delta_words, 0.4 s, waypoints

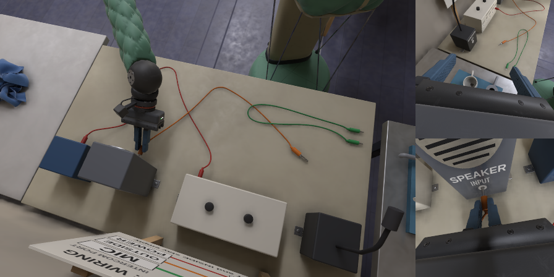R -246 656 200, -21 66 -72, -96 0 28, 12. L 545 432 110, -82 56 -12, -1 20 98, 110. Camera 1529, -7 95 32, 100 7 0

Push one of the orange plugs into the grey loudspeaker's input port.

R left 2 near 10 tipnear 1 close 12 L right 0 tipaway 0
